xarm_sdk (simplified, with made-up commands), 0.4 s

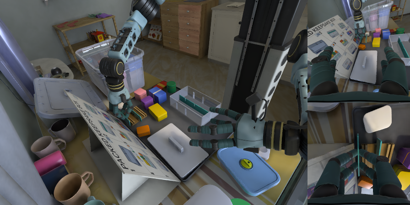R 534 -218 44, 8 0 -100, -100 -2 -8, 0, tips 19 -8 130, 19 7 131, -19 7 131, -19 -8 131. L 431 131 177, 31 -91 -28, -93 -24 -28, 112, tips 19 66 131, 19 -66 131, -19 -66 131, -19 66 131. Base. Camera 688 308 513, -40 -66 -63, -79 60 -12
right.set_servo_cartesian([534.0, -217.8, 43.9, -175.6, -0.1, -89.1])
right.set_gripper_position(0)
right.move_thumb(18.6, -8.2, 130.4)
right.move_index(18.6, 6.7, 130.9)
right.move_middle(-18.6, 6.9, 131.0)
right.move_ring(-18.6, -7.7, 130.8)
left.set_servo_cartesian([431.1, 131.3, 177.2, -134.9, -67.0, -118.5])
left.set_gripper_position(850)
left.move_thumb(18.6, 66.1, 131.0)
left.move_index(18.6, -66.2, 131.0)
left.move_middle(-18.6, -66.2, 131.0)
left.move_ring(-18.6, 66.1, 131.0)
base.move(0.0, 0.0, 0.0)

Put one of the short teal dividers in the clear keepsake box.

right.set_servo_cartesian([502.7, -205.6, 88.8, -175.9, 0.2, -99.7])
right.move_thumb(18.6, 4.1, 123.9)
right.move_index(18.6, -10.4, 120.9)
right.move_middle(-18.6, -10.6, 120.7)
right.move_ring(-18.6, 10.6, 120.5)
left.set_servo_cartesian([430.9, 131.3, 177.4, -134.7, -67.0, -118.6])
